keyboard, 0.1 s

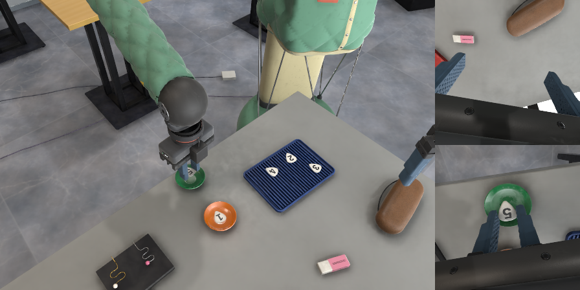R -54 626 441, 0 100 0, 69 0 72, 25. L 359 432 301, 0 100 0, 99 0 11, 110. Camera 670, 1 77 63, 100 -1 0

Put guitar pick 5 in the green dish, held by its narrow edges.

R> f3 x24
